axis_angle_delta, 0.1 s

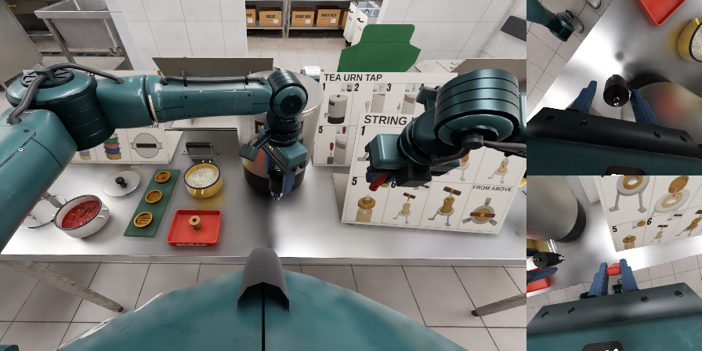R 392 -223 241, 38 -3 -92, -7 -100 0, 21. L 451 -35 168, 0 0 -100, 86 51 0, 60. Base. Head 0 48. Camera 108 0 559, 67 0 -74, 0 -100 0

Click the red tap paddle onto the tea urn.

right position: 0.1 0.6 0.0; gripper: 1.0
left position: -1.4 0.4 3.4; rotation: 0.21 0.45 -0.87 0.1
base: 0.0 0.0 0.0
head: 0.0 -0.1
